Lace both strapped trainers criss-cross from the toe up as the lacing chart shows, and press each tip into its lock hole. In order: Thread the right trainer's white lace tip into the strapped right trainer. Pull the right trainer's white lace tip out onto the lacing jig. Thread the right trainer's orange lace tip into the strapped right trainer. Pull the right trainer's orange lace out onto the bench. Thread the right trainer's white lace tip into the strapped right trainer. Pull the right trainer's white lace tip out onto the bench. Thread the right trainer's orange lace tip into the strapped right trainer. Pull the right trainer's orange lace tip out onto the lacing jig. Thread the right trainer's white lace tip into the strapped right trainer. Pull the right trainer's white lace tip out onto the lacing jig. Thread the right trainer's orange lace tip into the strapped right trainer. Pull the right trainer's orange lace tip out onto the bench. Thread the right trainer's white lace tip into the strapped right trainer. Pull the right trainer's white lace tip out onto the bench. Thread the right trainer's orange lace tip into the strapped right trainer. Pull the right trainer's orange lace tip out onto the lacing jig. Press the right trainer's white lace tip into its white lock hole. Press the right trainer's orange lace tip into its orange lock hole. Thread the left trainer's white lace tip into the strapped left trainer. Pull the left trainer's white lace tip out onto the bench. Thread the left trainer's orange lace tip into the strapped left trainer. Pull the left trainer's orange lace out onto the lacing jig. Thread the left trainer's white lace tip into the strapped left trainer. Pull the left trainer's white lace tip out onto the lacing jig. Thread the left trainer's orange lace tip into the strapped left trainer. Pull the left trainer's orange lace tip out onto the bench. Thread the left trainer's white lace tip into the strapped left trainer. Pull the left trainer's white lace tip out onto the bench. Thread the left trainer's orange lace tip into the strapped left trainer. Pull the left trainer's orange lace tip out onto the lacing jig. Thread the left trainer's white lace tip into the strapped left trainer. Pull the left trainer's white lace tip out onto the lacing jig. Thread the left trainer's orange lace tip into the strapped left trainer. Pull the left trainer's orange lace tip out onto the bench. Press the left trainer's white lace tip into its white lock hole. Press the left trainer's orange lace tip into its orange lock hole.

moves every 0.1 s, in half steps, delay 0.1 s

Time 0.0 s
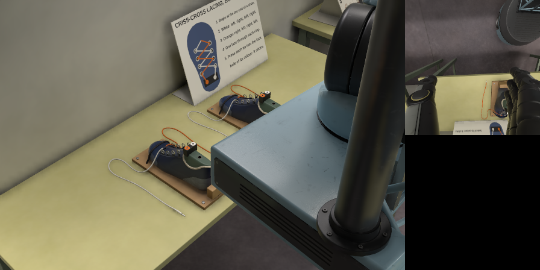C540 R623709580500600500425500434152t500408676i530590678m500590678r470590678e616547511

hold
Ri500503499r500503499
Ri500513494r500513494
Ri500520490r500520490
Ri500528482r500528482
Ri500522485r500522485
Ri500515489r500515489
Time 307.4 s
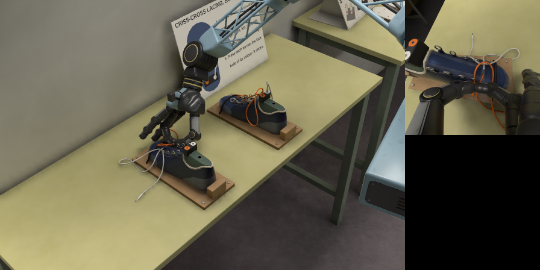C540 R476759550472576442420516559000t500494657i530609669m500512658r470610668e578628571

Rt500515489i500492505r500492505
R502498501i500493503r500492505
R503496502i500496502m500475484r500493504
R503496502i500497501
Ri500496501
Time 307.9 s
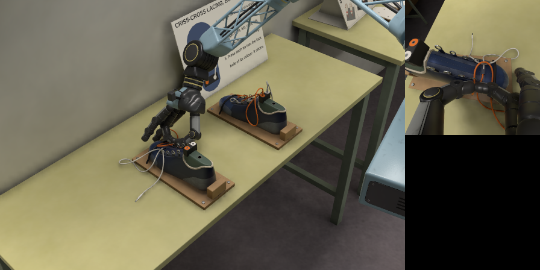C540 R476759551472576442420515559000t500494657i530598675m500512659r470605671e578628571

Rt500516488r500495503
R500500500i500498501
hold
R502504501r500497502
R503508502
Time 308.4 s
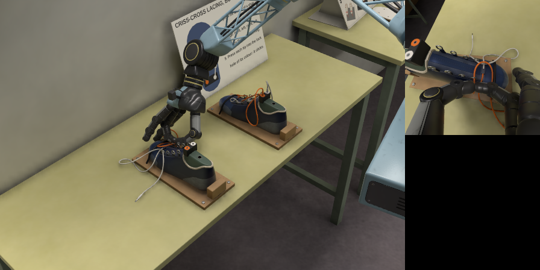C540 R476758551472576442420515559000t500494658i530595676m500512659r470603673e579628571

R507508508r500498501
R512506511500500497500r500499500
R518504516502502494500
R522500517509504492500r500496502
R528498519518504486500r500494503
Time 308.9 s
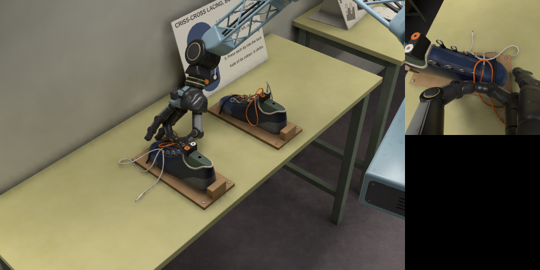C540 R478759553472577443420514558000t500494658i530595676m500512659r470605671e580627572

R533500522529506482500
R536500525534510481500r500495503
R545502526536512482500r500495502
R554506528538516486500
R560510530540520487500r500498501
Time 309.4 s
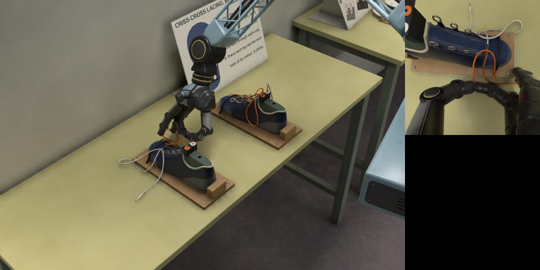C540 R488760560480592465427510567000t500494657i530595676m500512659r470598675e572607564

R564510528540522487500r500498501e432418427
R562510527540524487500e418432416
R555512524536520489500e409450412
R543512520531518488500e401468406
R527512510526514489500e404488411
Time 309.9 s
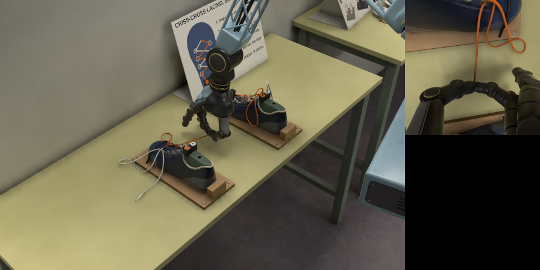C540 R503763568486599499441492580000t500494657i530595676m500512659r470595677e557589547

R502516497516508492500e416504425
R482520487509504494500e432516441
R470526480505502496500e445524456
R470528480
R478526486t500515489m500476484
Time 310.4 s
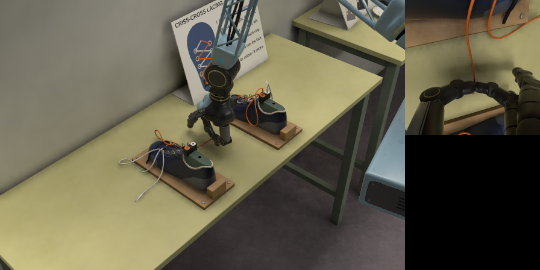C540 R504768567491599512447485583000t500494657i530595676m500512659r470595677e539591532

R488522493t500512491i500497501m500480488r500497501
R495512496t500509494i500495502m500485492r500496502
Rt500507495i500496501m500488494r500497501
Rt500509494i500499500m500486492r500499500
hold
